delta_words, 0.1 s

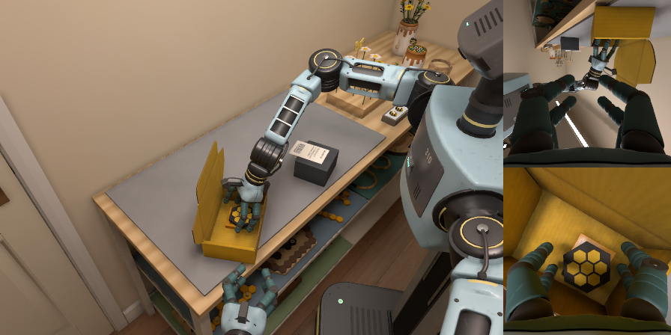R -38 797 651, -35 93 -13, -34 0 94, 94, tips 19 -55 131, 19 55 131, -19 55 131, -19 -55 131. L 4 676 379, 17 17 97, -98 0 18, 32, tips 19 24 131, 19 -25 131, -19 -25 131, -19 24 131. Base. Camera 846, 0 69 73, 100 0 0

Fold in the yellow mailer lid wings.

R right 3 up 38 away 4 cw 1 tipright 1 close 10t500508500i500492500m500493500r500508500 L left 18 up 3 away 8 close 8t500495500i500506499m500506499r500494500 B500500500
